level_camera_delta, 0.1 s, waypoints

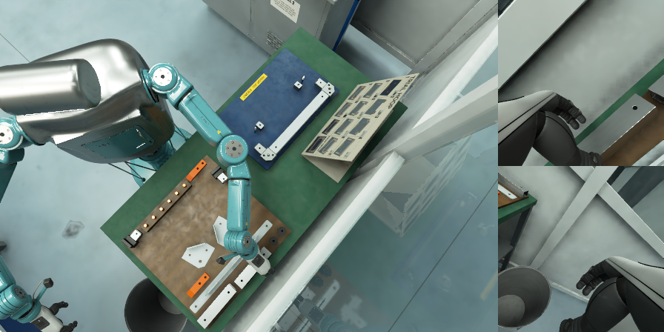R -615 1095 -268, 0 100 0, 50 0 -87, 53, tips 15 13 125, 21 81 125, 4 80 126. L 36 1126 -99, 0 100 0, -75 0 66, 52, tips 15 -13 125, 21 -80 125, 4 -81 126. Base. Camera 1201, 0 97 23, 100 0 0

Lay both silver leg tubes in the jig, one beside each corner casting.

R500500500500500500501t500500500i500501500m500499500 L500510499500500500501t500500500i500500500m500500500 B500500500
